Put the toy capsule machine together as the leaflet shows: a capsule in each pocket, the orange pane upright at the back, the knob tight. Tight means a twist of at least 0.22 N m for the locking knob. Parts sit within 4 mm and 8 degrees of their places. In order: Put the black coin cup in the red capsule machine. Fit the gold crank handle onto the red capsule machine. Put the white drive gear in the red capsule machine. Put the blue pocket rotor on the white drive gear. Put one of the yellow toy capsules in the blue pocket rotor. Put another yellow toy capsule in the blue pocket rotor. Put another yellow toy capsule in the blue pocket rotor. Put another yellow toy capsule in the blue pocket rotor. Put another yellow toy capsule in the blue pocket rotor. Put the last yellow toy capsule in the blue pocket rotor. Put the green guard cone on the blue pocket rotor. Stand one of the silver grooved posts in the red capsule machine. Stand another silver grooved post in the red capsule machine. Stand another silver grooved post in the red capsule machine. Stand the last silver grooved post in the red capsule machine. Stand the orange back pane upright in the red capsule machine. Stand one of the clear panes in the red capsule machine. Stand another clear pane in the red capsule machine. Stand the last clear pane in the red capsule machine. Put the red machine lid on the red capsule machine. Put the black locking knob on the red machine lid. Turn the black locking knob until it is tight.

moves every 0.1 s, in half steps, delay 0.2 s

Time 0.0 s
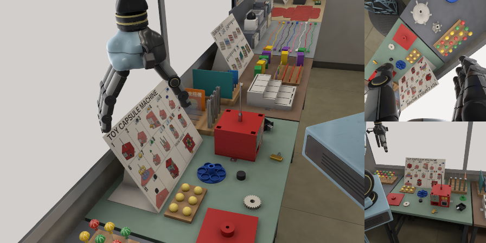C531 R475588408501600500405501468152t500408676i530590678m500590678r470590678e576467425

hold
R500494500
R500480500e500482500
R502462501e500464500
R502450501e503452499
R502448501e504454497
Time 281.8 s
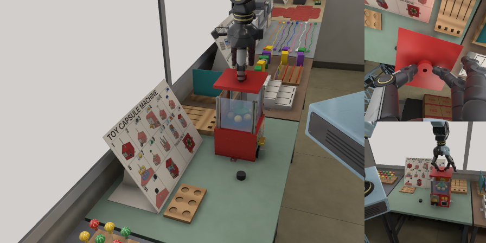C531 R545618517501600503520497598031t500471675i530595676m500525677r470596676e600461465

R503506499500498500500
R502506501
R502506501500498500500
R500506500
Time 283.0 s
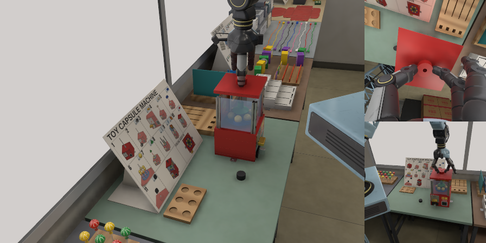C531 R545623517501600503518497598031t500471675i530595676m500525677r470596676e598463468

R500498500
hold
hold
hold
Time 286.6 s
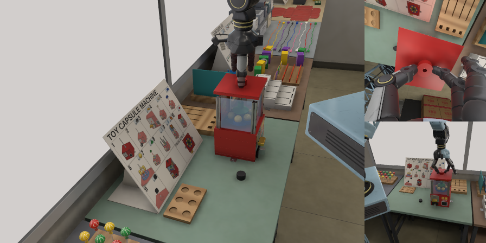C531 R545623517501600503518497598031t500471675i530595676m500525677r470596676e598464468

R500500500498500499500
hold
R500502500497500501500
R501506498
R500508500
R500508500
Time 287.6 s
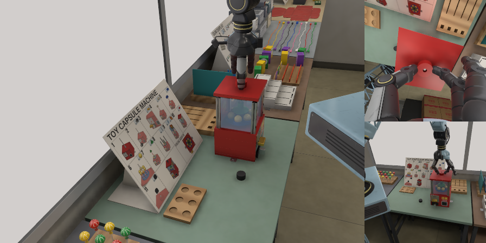C531 R545625517501600501518499598031t500471675i530595676m500525677r470596676e597465470

R501506498
R501506498
R500508500
R500508500
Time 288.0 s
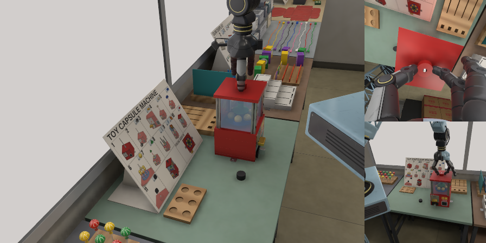C531 R545627517501600501518499598031t500471675i530595676m500525677r470595676e597466471

R500508500
R500506500
hold
hold
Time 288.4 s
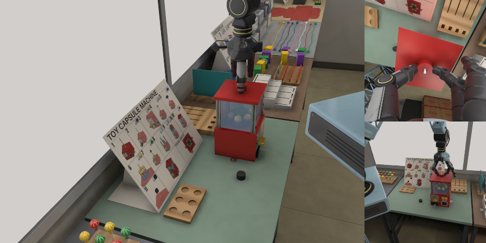C531 R545629517501600501518499598031t500471675i530595676m500525677r470595676e596467472

Rt500524491m500465485
Rt500512496m500482494
Rt500499500m500499500
Rm500501500
R500502500
Rt500500499
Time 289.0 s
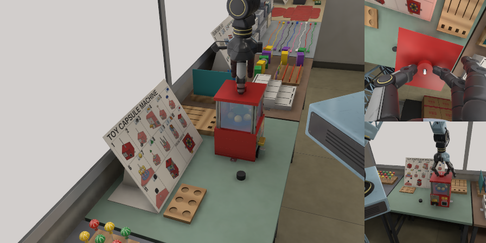C531 R545629517501600501518498598034t500469675i530595676m500526677r470595676e595467472

Rt500499500m500501500
Rt500495500i500504498m500505500r500504498
Rt500492501i500516491m500509500r500516491
Rt500491501i500517491r500520489
Rt500491501i500516490m500504500r500520488
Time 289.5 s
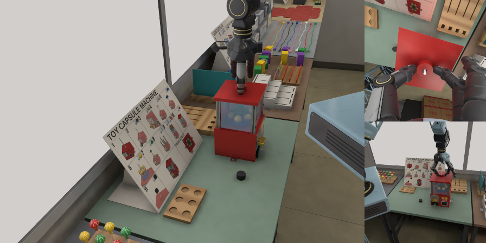C531 R545629517501600501518499598039t500467675i530597676m500530678r470596675e595467472

R501500498t500492501i500515489r500515489
Ri500511491r500509492
Ri500510492
Rr500505496
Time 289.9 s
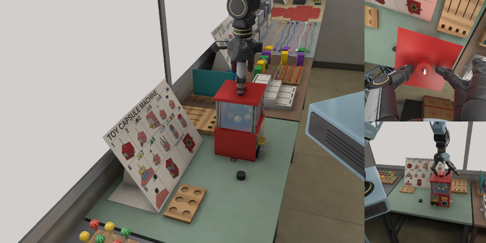C531 R545629517501600501518499598053t500459676i530617663m500536678r470619662e596467472

Rt500499500r500508493
Rt500500501
Rt500498500m500501500r500504496
R500484500t500503500m500497500
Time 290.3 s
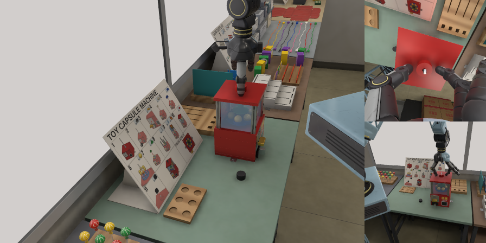C531 R545629517501600501518499598055t500458676i530625657m500536678r470623659e596467472

R500460500t500505500m500496501
R499444493501486498500
R498446478500464500500t500505500
R497468461500444500500t500505500m500499500
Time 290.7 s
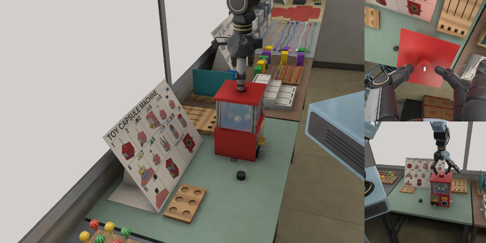C531 R545624517501600501517499598050t500460676i530625657m500533678r470625657e597465470

R496492442500430500500t500505499i500499501m500492498r500498502
R493510427500422500500t500502500i500500499m500499500r500500501e517492494
R489524418500420500500t500502500e512498502
R490534416500420500500
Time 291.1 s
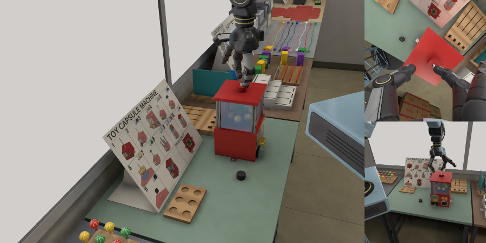C531 R544619508500600502476498597040t500465676i530624657m500529678r470624657e602460465

R493542415500422500500i500505496m500502500
R492550420500422500500i500505496r500501499
R493562427499420502500
R491574438499420502500
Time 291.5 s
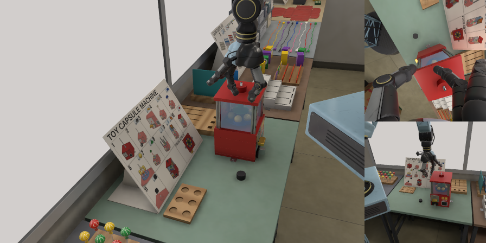C531 R542626491499600503427498568041t500466676i530621660m500531678r470624658e602461465

R494584446498422499500e450550548
R494592453500424500500e440558549
R496598463499426502500e428564542
R498602471499430502500e415566533
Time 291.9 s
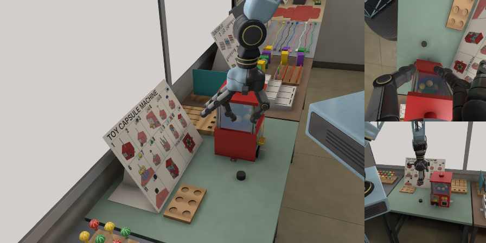C531 R541642478498600501402498517042t500467676i530625657m500531678r470623658e594468472

R498602478500434500500e407570523
R497596485502440501500e406568512
R498584492502448501500e410560500
R499576493500456500500e420556496
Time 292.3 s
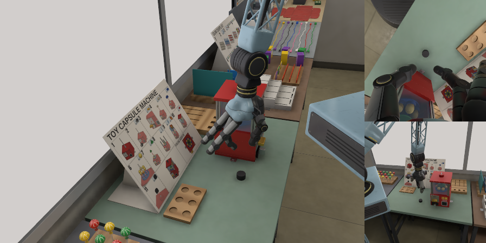C531 R540663473498600498405497468042t500467676i530625657m500531678r470623658e578482480

R499566497500462500500
R498558499502468501500
R499534502502480501500
hold
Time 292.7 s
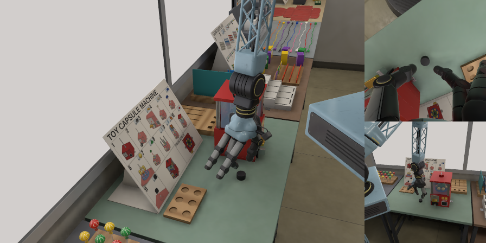C531 R540679472498600497420497440042t500467676i530625657m500531678r470623658e563495481

R497498501
hold
hold
hold
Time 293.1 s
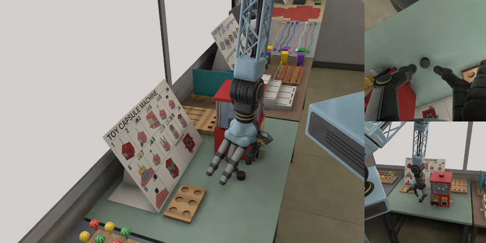C531 R539681471498600498424497436042t500467676i530625657m500531678r470623658e561499484

hold
R500510500500512500500
R501522503500522500500
R501530503500524500500
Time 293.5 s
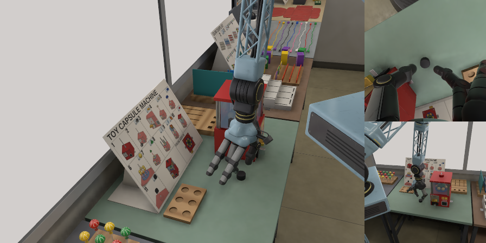C531 R539681472498600498423497436042t500467676i530625657m500531678r470623658e562499484

R500530500500520500500
R499528497499512502500
R498526499499506502500t500502500m500498500
R501518503t500505500m500495500
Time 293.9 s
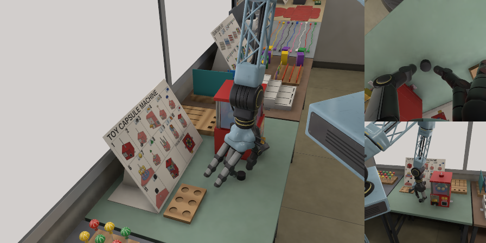C531 R539687472498600499414497449042t500467676i530625657m500531678r470623658e566507492

R500510500
Rt500505500m500495500
R501502498t500505500m500495500
Rt500505500m500495500
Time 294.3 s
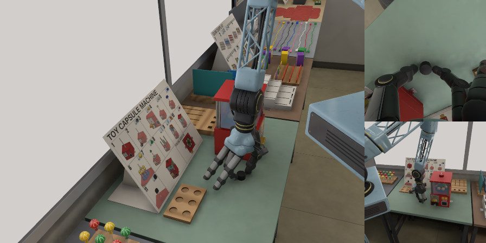C531 R539691472497600498413497450034t500470676i530625657m500527678r470623658e568512496

Rt500502500m500499500
Rt500509497i500497502m500486495r500499500
Rt500518493i500494505m500471488r500496503
Rt500526488i500493506m500460480r500493506
Rt500525489i500492506m500462481r500493505
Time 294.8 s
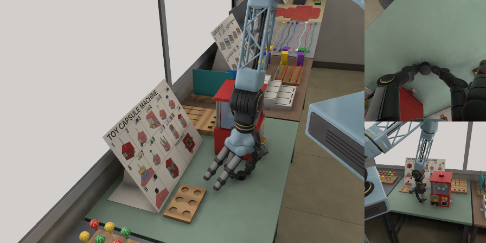C531 R539691472497600498413496450028t500473676i530624657m500525678r470623659e568512497

Rt500526489i500492506m500462481r500494504
Ri500492506r500495504
Ri500492505m500461481r500492505
Rt500525490i500492505r500492505
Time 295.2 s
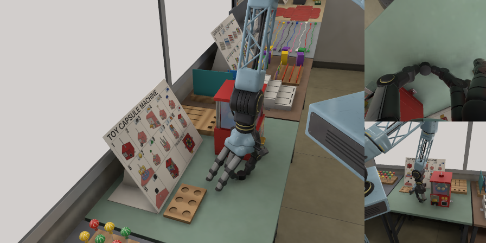C531 R539691472497600498413496450025t500475675i530615664m500523677r470612667e568512497

Ri500492505r500495503
R500494500i500492505r500496502
R500470500500502500500i500492505r500496502
R500438500500506500500
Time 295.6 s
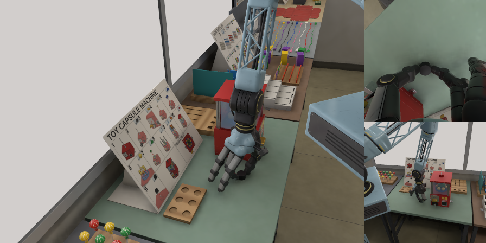C531 R539691472497600498413496450025t500475675i530606670m500523678r470605672e568512497

R499408502500510500500i500496502r500496502e519406451
R500394504500514500500e549402461
R504390509500516500500e574406470
R506390510498516499500i500498500r500497501e589416477
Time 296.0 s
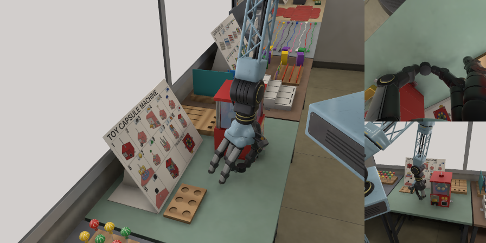C531 R539680472497600498412496454025t500475675i530599675m500523678r470601674e570500490

R505388516498516499500e602424482
R506388522498516499500i500498501r500497501e610432484
R507390532498518499500e611440482
R508394539498520499500e606450479
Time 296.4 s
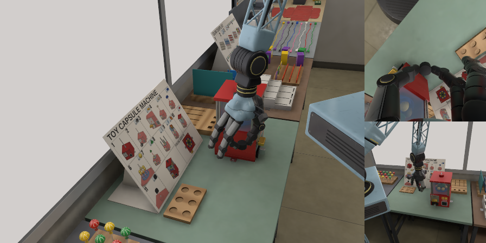C531 R540657474497600499407497464025t500475675i530596676m500523678r470597676e586482484

R509400553498522499500e600458478
R513408567498522499500e590466482
R514418581498522499500e579478487
R514430588500524500500e567486492
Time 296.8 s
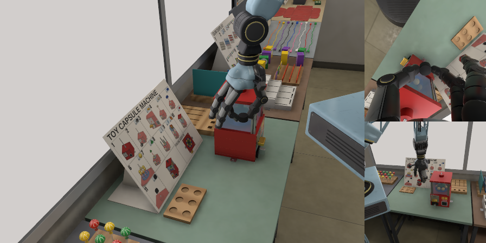C531 R541635482497600500403497477025t500475675i530595676m500523678r470596676e607470479

R514450581500524500500e548496497
R512470569500520500500e528502504
R506488542498512499500e512504507
R504496518
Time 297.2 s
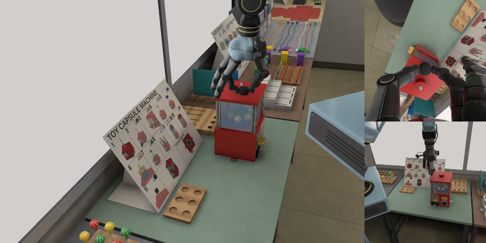C531 R544621498497600500400497493025t500475675i530595677m500523678r470596676e621466477

hold
R500498500
hold
hold
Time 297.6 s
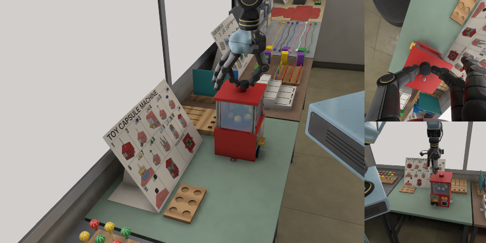C531 R545619503497600499400497498025t500475675i530595677m500523678r470596676e622467478

hold
R501500523502500501500
R499502547
R499504559
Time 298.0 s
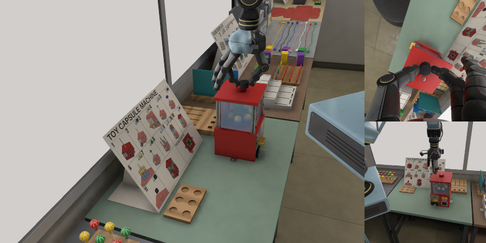C531 R545619503497600499400497498025t500475675i530595677m500523678r470596676e622467478

R499504555
R501504539502500501500
R500504525
R500502512
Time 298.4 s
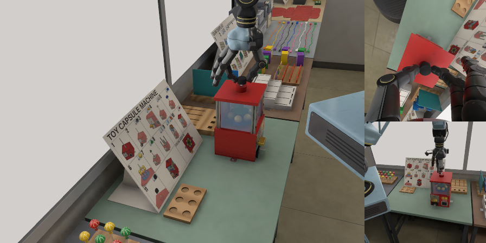C531 R544620513497600500400497498025t500475675i530595677m500523678r470596676e623471482

hold
hold
hold
hold
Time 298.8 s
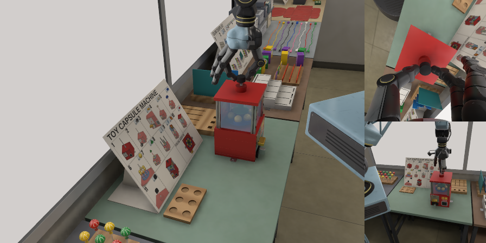C531 R544620517496600500400496498025t500475675i530595677m500523678r470596676e624472483

hold
R500502500
R499504502
R499508502
R500510500
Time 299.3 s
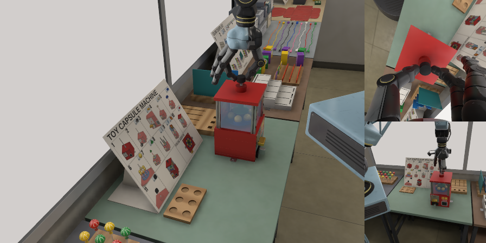C531 R544621517496600501400496498025t500475675i530595677m500523678r470596676e624472483

R501510498
R501500498
R500498500
hold
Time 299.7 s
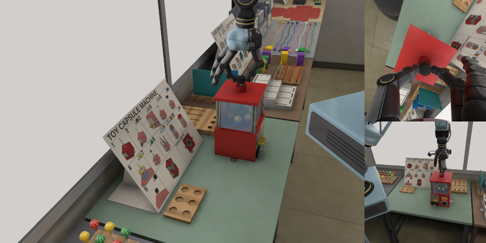C531 R544621517496600501400496498025t500475675i530595677m500523677r470596676e623472484

hold
hold
hold
R498502499
hold
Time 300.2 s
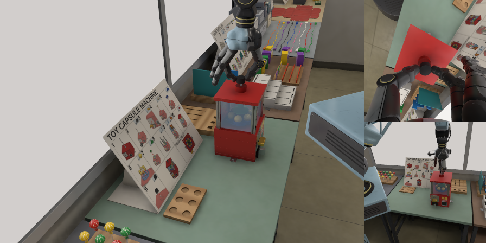C531 R544621517496600501400496498025t500475675i530595677m500523678r470596676e623472484

R498502499
hold
R499502497
R502502497
hold
R503502499
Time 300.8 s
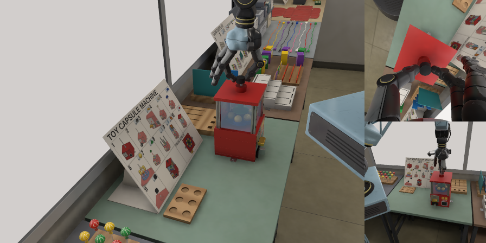C531 R544621517496600501400496498025t500475675i530595677m500523677r470596676e623472484

R504502500
hold
R503502502
hold
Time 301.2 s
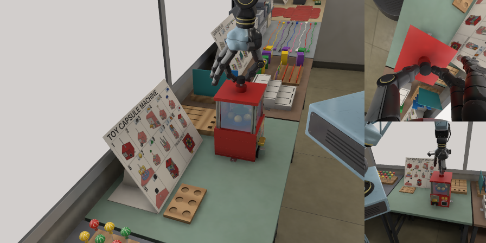C531 R544621517496600501400496498025t500475675i530595677m500523678r470596676e623472484

R498500503
hold
hold
R497500501
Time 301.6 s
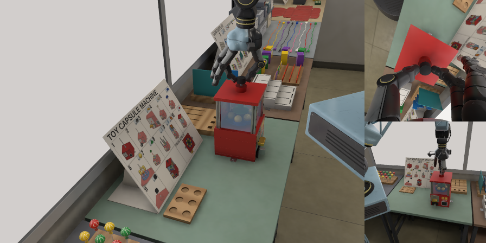C531 R544622517496600501400496498025t500475675i530595677m500523678r470596676e623472484

hold
R496500500
R497500501
R500502500
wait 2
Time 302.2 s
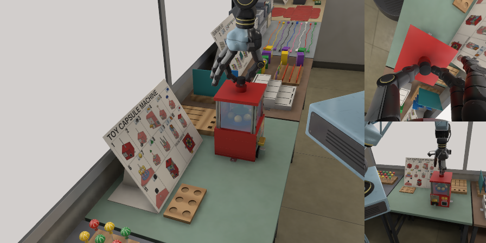C531 R544622517497600500400497498025t500475675i530595677m500523677r470596676e623472484

hold
hold
R500504500
R500506500
R500508500
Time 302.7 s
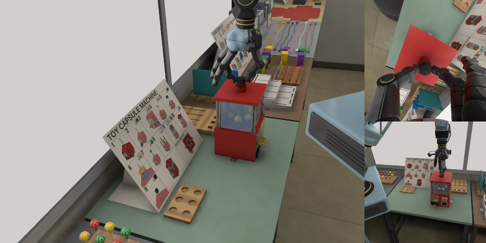C531 R544622517496600501400496498025t500475675i530595677m500523677r470596676e623472484

R499506502
hold
R500500500
R499500502
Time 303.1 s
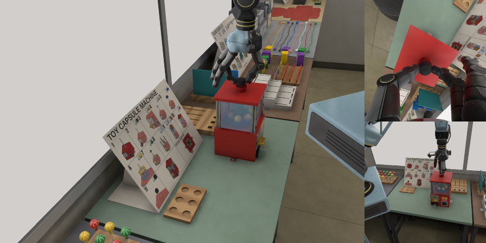C531 R545623517496600501400496498025t500475675i530595677m500523677r470596676e622473485

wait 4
R500500500
hold
hold
hold
R499500502500510500500
R499500502500524500500t500523491m500464483r500499500
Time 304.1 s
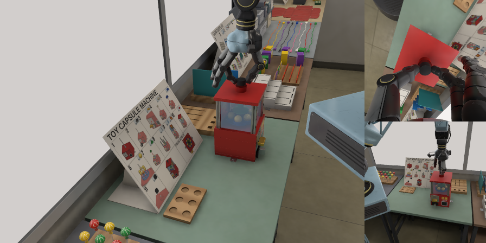C531 R545623517496600501400496498025t500475675i530595677m500523677r470596676e622473484

R497502501500554500500t500522492m500466484
R497502501500580500500t500521492m500467485
R497500501500596500500
R499502502500602500500m500468485e450478467
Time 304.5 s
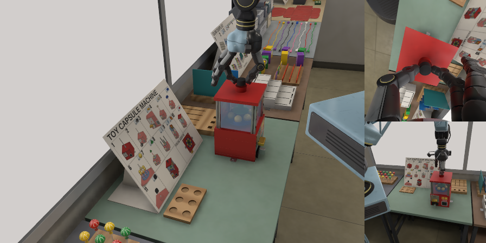C531 R545623517496600501401496516025t500475675i530595677m500523677r470595676e619471482

R499502502500604500500
R499502502500602500500t500520493m500468486
R497502501500602500500
R499502502500602500500
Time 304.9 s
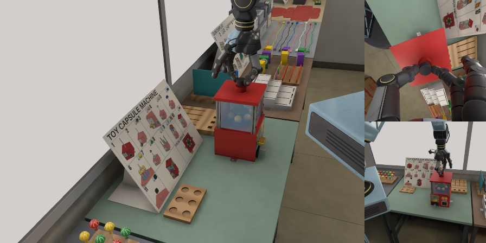C531 R544623517498600503435497576025t500475675i530595677m500523677r470595676e609466475

R499502502500604500500m500469486e452492471
R499502502501604498500
R499502502501606498500
R497502501500608500500e455498477
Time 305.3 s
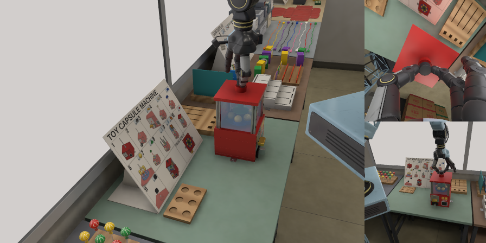C531 R544623517501600503502497600025t500474675i530595677m500523677r470595676e599464469

R499502502500608500500
R499502502500608500500
R497502501501610498500
R498502499501612498500e461504480
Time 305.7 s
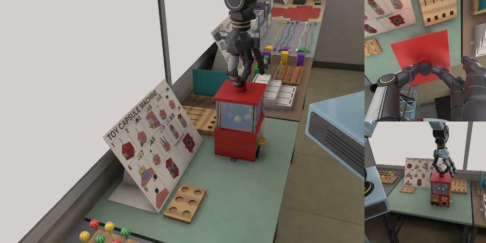C531 R544623517503600501570497571025t500475675i530595677m500523677r470595676e590463464

R500502500500614500500
R499502502500614500500t500519493m500470487
R499502502500612500500
R497502501500610500500
